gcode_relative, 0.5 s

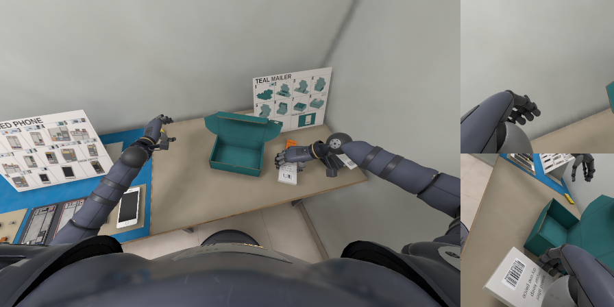R 438 -246 900, 0 0 -100, 22 98 0, 70, tips 15 3 124, 21 88 125, 4 88 125, -12 89 122, -27 83 109. L 566 266 994, 57 -28 -77, -82 -22 -53, 62, tips 15 -8 124, 21 -85 126, 4 -85 125, -13 -86 122, -27 -88 110. Base. Head 1 57. Camera 119 1 1507, 54 1 -84, 2 -100 0

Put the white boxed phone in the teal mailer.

T1 G91 G1 X18.0 Y57.3 Z31.5 A0.2 B0.0 C-19.6 S54.2
T1 M100 (thumb) -0.5 1.0 -0.1
T1 M100 (ring) 0.0 -2.3 0.0
T2 G91 G1 X0.0 Y0.0 Z0.0 A0.0 B0.0 C0.0 S62.0
